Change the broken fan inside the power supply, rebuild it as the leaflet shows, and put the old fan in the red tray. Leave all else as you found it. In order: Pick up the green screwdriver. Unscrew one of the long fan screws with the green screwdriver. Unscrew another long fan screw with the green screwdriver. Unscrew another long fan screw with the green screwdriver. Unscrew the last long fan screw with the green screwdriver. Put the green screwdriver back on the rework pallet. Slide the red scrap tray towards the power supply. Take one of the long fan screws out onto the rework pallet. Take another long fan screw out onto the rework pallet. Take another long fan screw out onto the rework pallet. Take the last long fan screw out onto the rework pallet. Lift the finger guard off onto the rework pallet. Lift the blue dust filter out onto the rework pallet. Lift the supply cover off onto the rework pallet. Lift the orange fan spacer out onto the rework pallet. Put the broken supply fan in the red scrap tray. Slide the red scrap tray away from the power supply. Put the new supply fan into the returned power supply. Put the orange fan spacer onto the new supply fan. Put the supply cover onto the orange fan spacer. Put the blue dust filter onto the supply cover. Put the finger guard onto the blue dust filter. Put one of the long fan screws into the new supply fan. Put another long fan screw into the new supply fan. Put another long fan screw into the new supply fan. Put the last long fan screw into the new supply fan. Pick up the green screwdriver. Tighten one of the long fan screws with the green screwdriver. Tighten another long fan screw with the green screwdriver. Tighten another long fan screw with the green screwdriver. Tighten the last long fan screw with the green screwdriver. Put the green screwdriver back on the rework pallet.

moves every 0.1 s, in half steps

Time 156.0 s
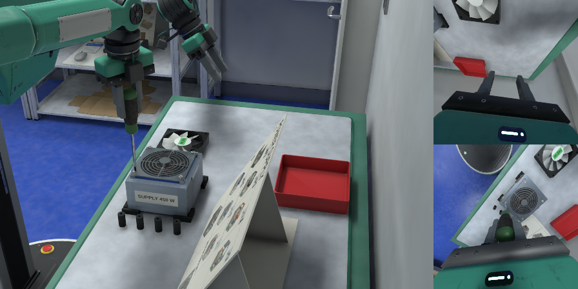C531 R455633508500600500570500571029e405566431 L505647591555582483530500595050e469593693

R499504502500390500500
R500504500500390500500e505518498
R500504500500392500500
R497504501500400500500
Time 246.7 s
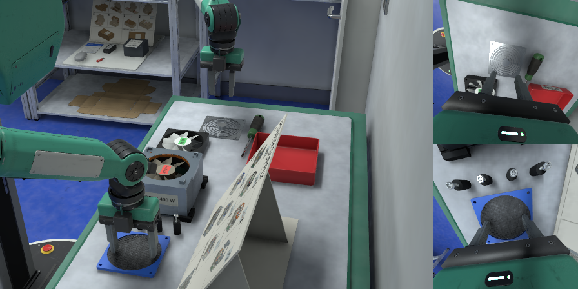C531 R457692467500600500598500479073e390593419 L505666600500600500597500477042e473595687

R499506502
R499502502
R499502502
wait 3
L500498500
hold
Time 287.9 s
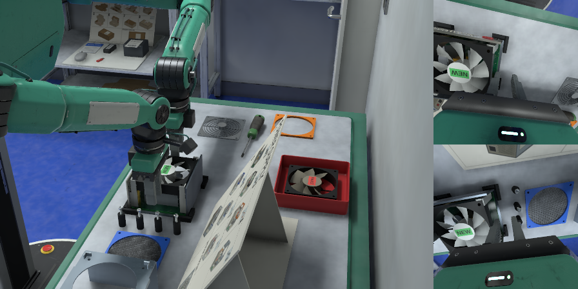C531 R466679496500600499478499402026e413585430 L477678540501600500522500598026e486604631

R499482502 L498482504
R499460502500500500503 L498458504500500500503
R496448494 L508450510500506500500
R491448476500500500504 L527456523500516500500
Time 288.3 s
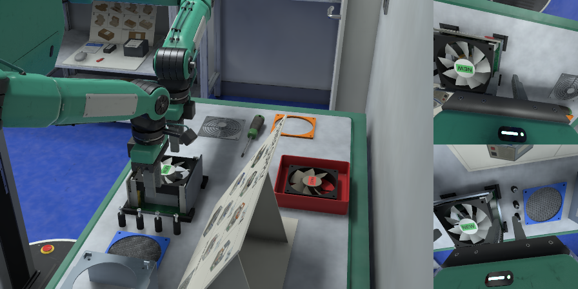C531 R466672495500600499478499402029e410582429 L477671541501600500524500597029e487601633

R488460449 L549476542500528500503
R483478422500500500505e432498465 L571498556500540500507
R478488407e425502466 L584510567500548500500
R476492403500500500505e421508466 L584514567500548500503
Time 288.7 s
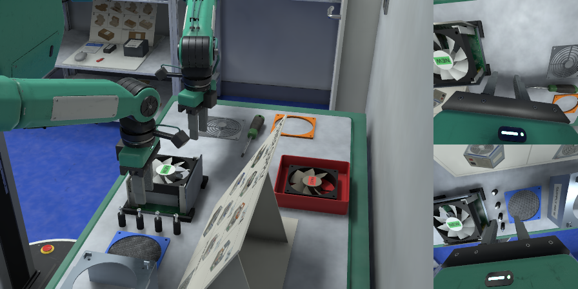C531 R462666479500600500478500402038e396581422 L492669552500600500550500587036e486599644

R476492402e423512472 L583514568500548500500
R476492402497500501505e427514476 L583514568500550500504
R478490402e434516481 L585514569501550498500
R477490404500500500506e436508486 L584512567499548497504
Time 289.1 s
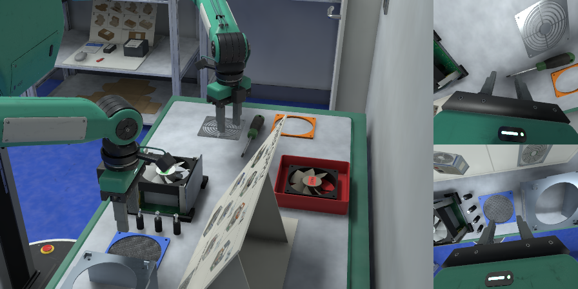C531 R458665460500600500479500402048e378584416 L509672565500600500575500566043e485600655

R478492402 L584514567498548499500
R478490402498502499504 L586512567500550500504
R478494407 L586512567501550498500e498504510
R479500416 L581514568501548498504e498504505
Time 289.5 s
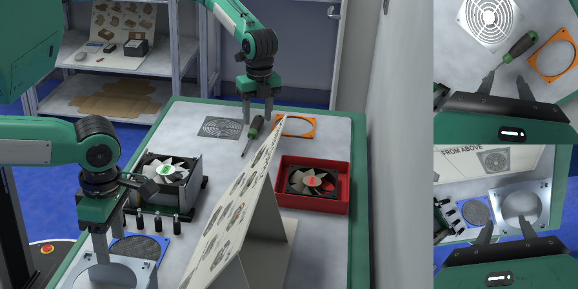C531 R453664436501600500478500402058e364588414 L531676581500600500596500529051e484601660

R484512442 L583512568501548498500e502510496
R494530475 L585512569500550500503e500514491
R499530497 L583514564498548499500e505518480
L579516562499546497500
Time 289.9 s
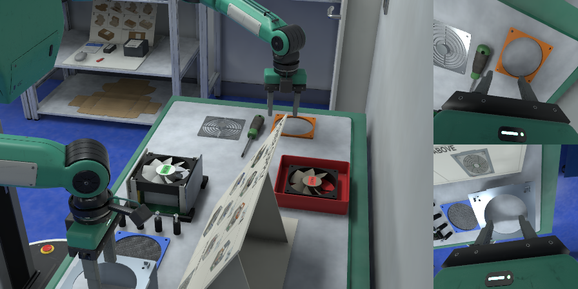C531 R451669427500600500478500402058e362589414 L550679595499600499600501493058e484604659

R498502504500500500500 L554530546501532498500
L522538519501514498500
L503534503
hold
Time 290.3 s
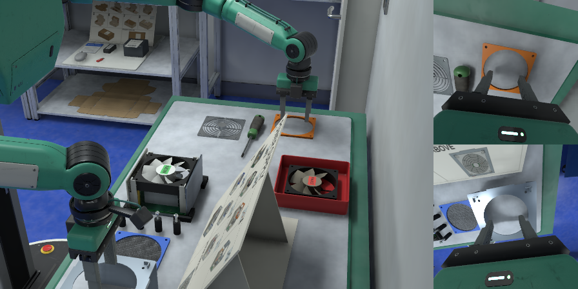C531 R451669428500600500478500402058e362589414 L557687601499600500598500478058e484609656

hold
hold
hold
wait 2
R498496504 L498500504
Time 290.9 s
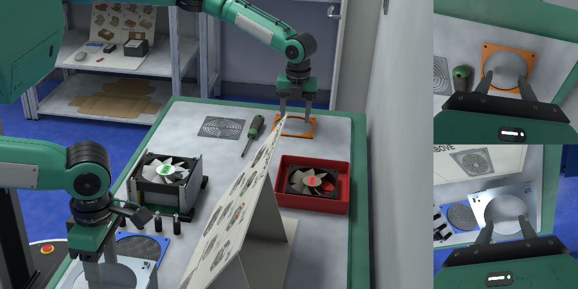C531 R451669428500600500478500402058e362589414 L557687601500600500598500478058e484609656

R498496505
hold
hold
R499496502 L497500503
L497508503500502500500
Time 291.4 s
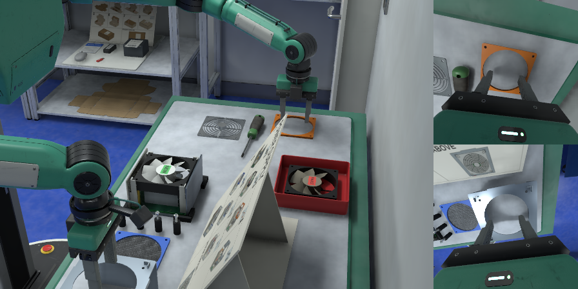C531 R451669428500600500478500402058e362589414 L557687601500600500598500478058e484609656

L498518504
L498522504
L497518503
L499508502
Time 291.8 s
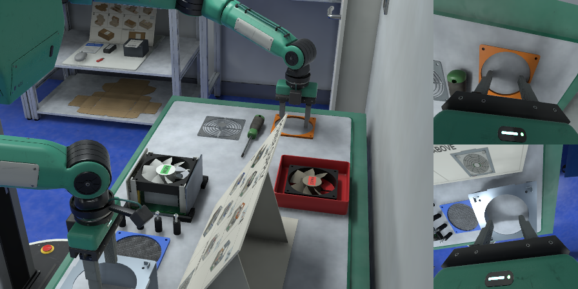C531 R451669428500600500478500402058e362589414 L557691601500600500597500477058e484612655

L499500502500500500519
L497498503500498500500
hold
L498498504
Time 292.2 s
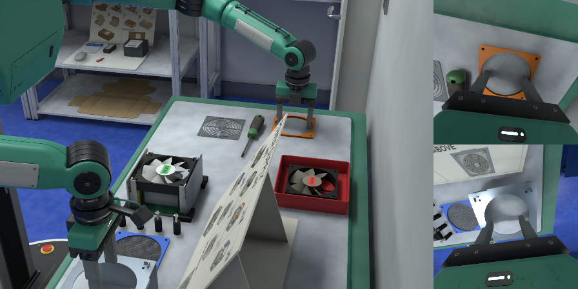C531 R451669428500600500478500402058e362589414 L557692601500600500598500478073e484612655

hold
L499498502500502500500
hold
hold
hold
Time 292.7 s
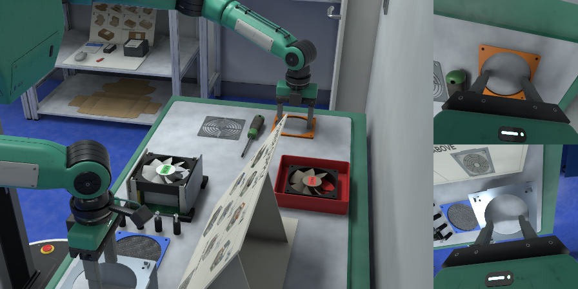C531 R451669428500600500478500402058e362589414 L557692601500600500597500477073e484612654

L497470503
L496440500e504468506
L492422494e502456510
L479422484
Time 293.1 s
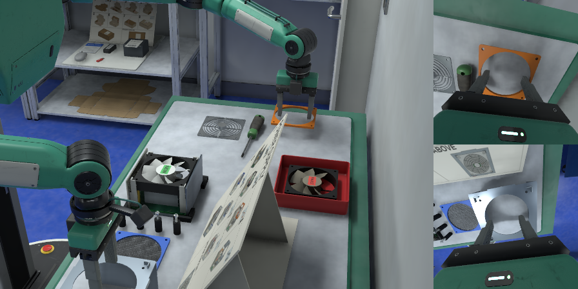C531 R451669428500600500478500402058e362589414 L557684601500600500597500477073e484605657

L457444463
L438470443
L426486431
L422488425e505488485
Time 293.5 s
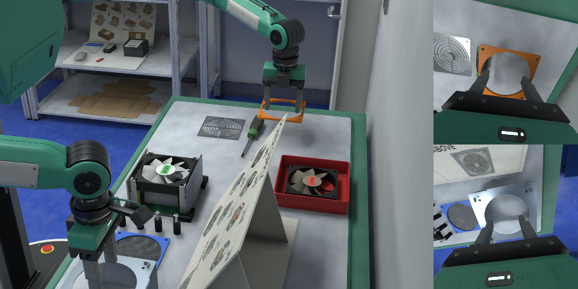C531 R451669428500600500478500402058e362589414 L544673589500600500597500477073e484601659

L422490425
L423490428
L421490427
L421490427e506496463
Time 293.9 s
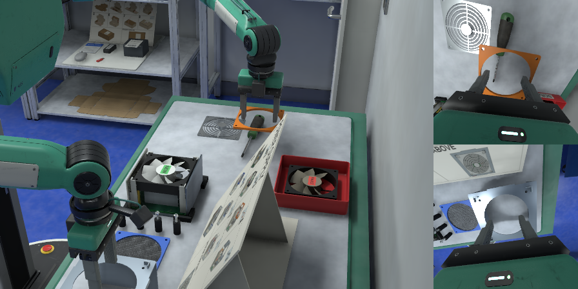C531 R451669428500600500478500402058e362590414 L527671573500600500597500477073e485600655

Re509494500 L421490427e509496456
L421490427e507494455
Re504508500 L421494427e507500450
L424486426e505496445
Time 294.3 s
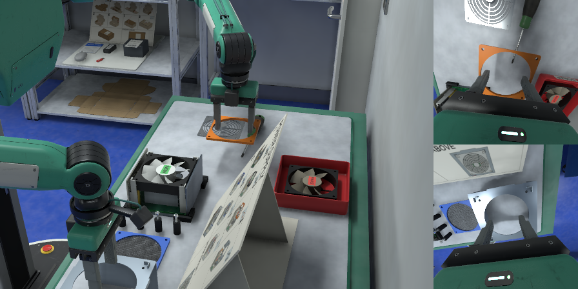C531 R451669428500600500478500402058e362590414 L512670558500600500597500477073e486598645

L421490427
L422492430
L423488428
L422490425e497498424
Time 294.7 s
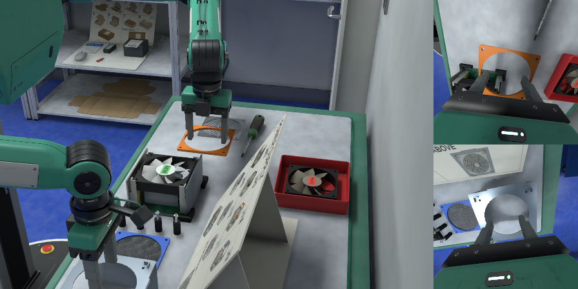C531 R451669428500600500478500402058e362589414 L493668539500600500597500477073e487598632

Re509496500 L420490424e496496421
L421490427498498499500e491498423
Re506494501 L428492432
L436500443
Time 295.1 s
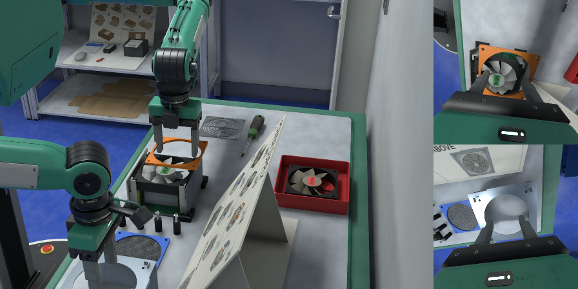C531 R451669428500600500478500402058e362589414 L476666523501600500598500478073e485597615

L459514464
L485532489
L497524501
hold
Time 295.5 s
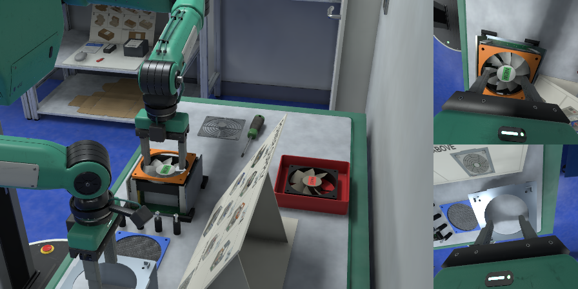C531 R451669428500600500478500402058e362589414 L471671518500600500598500478073e483600610

hold
hold
hold
hold
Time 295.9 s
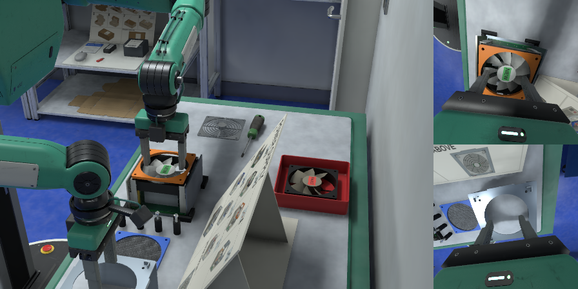C531 R451669428500600500478500402058e362589414 L471671518500600500598500478073e483600610

hold
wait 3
L501498503
L501502503
L499506502
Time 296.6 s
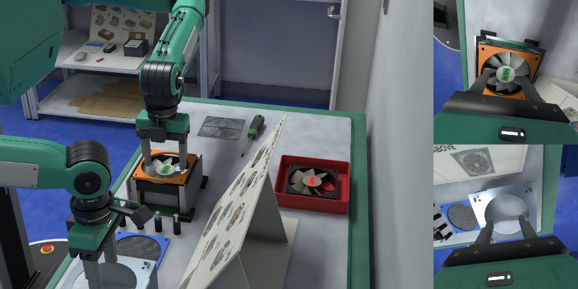C531 R451669428500600500478500402058e362589414 L471672518500600500598500478073e483600610

L497506503
L498504504
L499502502
L499502502
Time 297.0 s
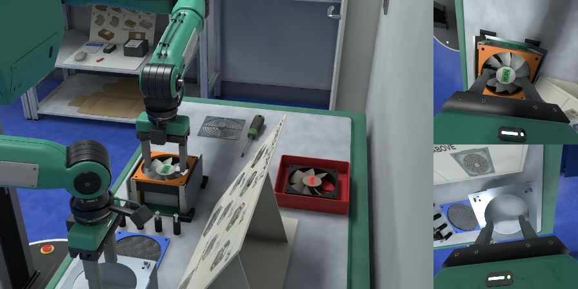C531 R451669428500600500478500402058e362589414 L471673518500600500598500478073e483601610

hold
L498500504
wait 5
R497510501
R498522499
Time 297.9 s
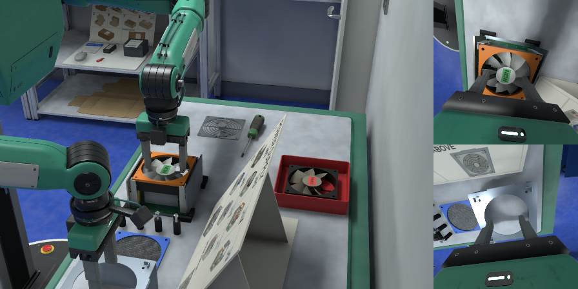C531 R451670428500600500478500402058e362589414 L471673518500600500598500478073e483601610

R498522499 L499500502500500500500
R497518501
hold
R499500502499500502518
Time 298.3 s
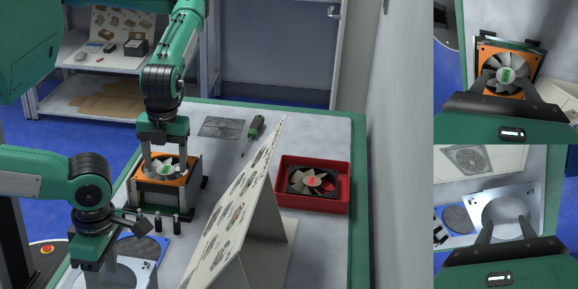C531 R451674427500600500478500402058e363590414 L471673518500600500598500478073e483601610

R499498502500498500500
hold
hold
hold
R497498501500502500500
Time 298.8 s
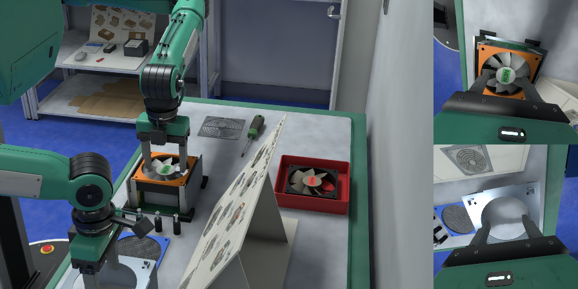C531 R451674427500600500479500402073e364590414 L471673518500600500598500478073e483601610

hold
hold
R498470504
R499442506 L497500501500500500490
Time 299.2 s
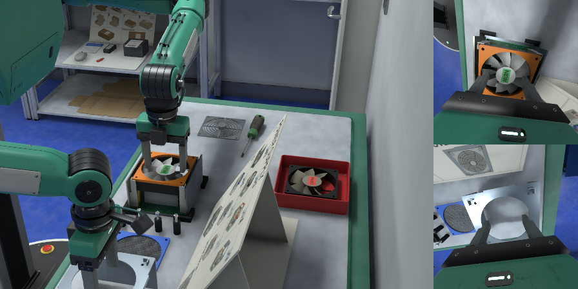C531 R451671428500600500478500402072e363590414 L471673518500600500598500478073e483601610

R504432526 L497500501500500500490
R509438552 L498500504500500500490
R517452580 L498498504500500500495
R521464599e552474506 L498492504
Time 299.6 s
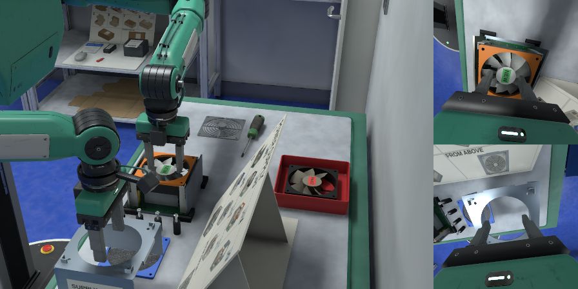C531 R453660437500600500478500402073e365587414 L471673518500600500598500478058e483602610

R520472606e558468508 L498472504
R520474606 L502452510
R518474605 L511454540
R518474605 L518464572
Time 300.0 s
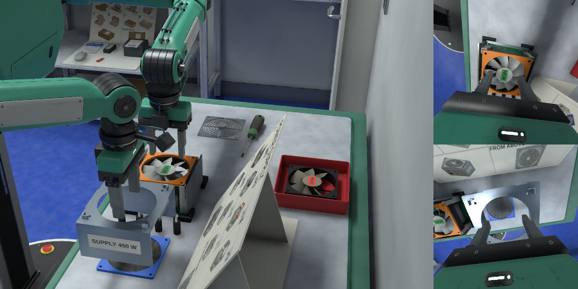C531 R459654463500600500478500402073e378581417 L473665524500600500598500478058e484597614

R520472606 L522472591e515482584
R520472606 L526476597e510480590
R519474603 L526478597e506484595
R519476603 L524478597e500488592
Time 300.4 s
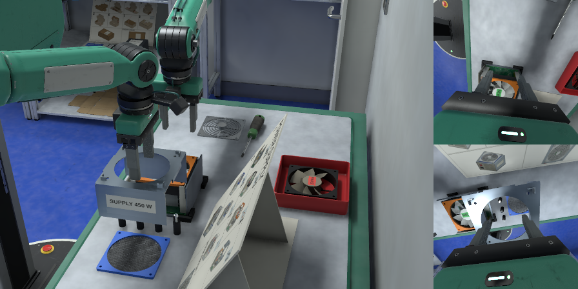C531 R464649486500600500478499402073e395574423 L479660544500600500598500478058e487593635

R521474604 L525476595e495486594
R518474605 L526478597e489490596
R518472605 L526476597e485492592
R518478600 L524476597e480488594
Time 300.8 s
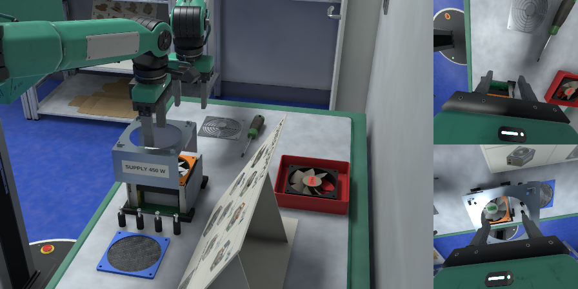C531 R468645505500600499478499403073e413568434 L485655563500600500598500478058e485590656

R515500584 L524478597e475488590
R509524557 L525478595
R503538528 L524478592
R499540506 L523478585
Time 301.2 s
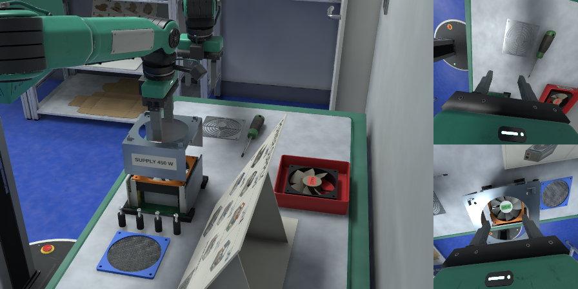C531 R471650519500600499478499403073e424569443 L492650586500600500598500478058e478588676

R496524498 L518482567
R496504498 L512488547
L506492527
hold
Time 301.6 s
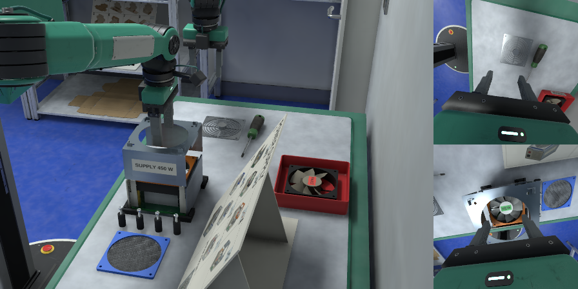C531 R471652519500600499478499402073e425570443 L494648595500600500598500478058e473588686

hold
hold
hold
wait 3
R496500498
